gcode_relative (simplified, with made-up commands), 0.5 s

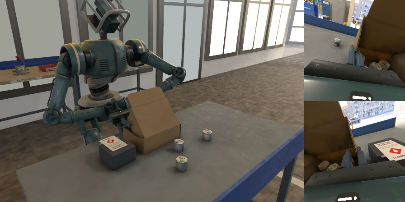R 452 -116 115, 100 -4 -4, -4 -100 -2, 18. L 452 102 114, 100 1 -3, 1 -100 3, 2. Base. Camera 1256 -673 596, -71 61 -35, 65 76 0

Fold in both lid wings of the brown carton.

T1 G91 G1 X-53.7 Y-13.6 Z6.7 A-1.1 B1.4 C1.8 S18.3
T2 G91 G1 X0.0 Y0.0 Z0.0 A0.3 B0.0 C0.0 S3.5
